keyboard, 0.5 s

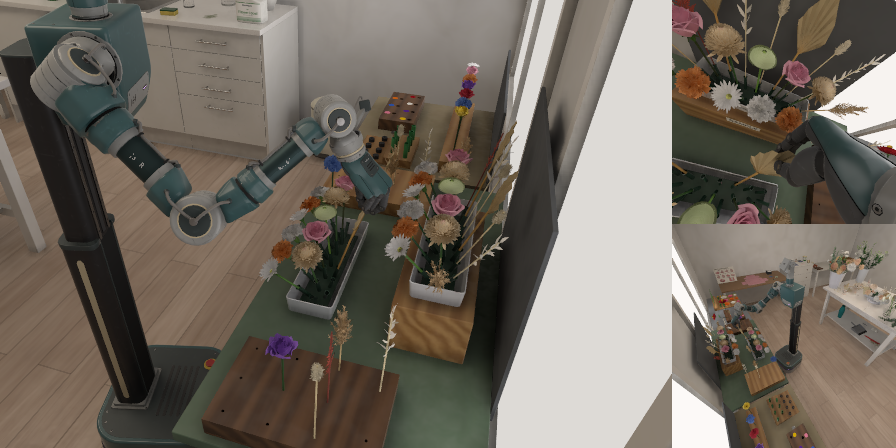R 80 605 906, -13 96 25, 87 23 -45, 0, tips 15 38 124, 24 52 126, 7 53 125, -9 40 58, -20 38 55. Base. Camera 893, 1 59 81, 100 -3 0

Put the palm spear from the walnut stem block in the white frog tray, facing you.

> a1 f24 w2 i1 j1
